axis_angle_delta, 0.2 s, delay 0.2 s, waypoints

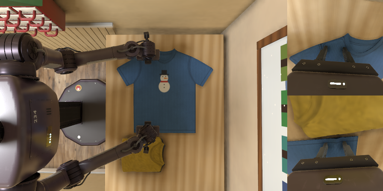R 449 -69 814, 0 0 -100, -100 2 0, 50. L 457 301 814, 0 0 -100, 100 -2 0, 51. Base. Camera 457 69 2092, -2 3 -100, 100 -2 -2

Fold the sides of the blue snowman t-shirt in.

right position: 0.0 0.0 -0.3; rotation: -0.49 -0.06 0.87 0.5; gripper: 4.5
left position: -0.1 0.0 -0.3; rotation: -0.66 -0.58 -0.48 0.3; gripper: 4.5
base: 0.0 0.0 0.0
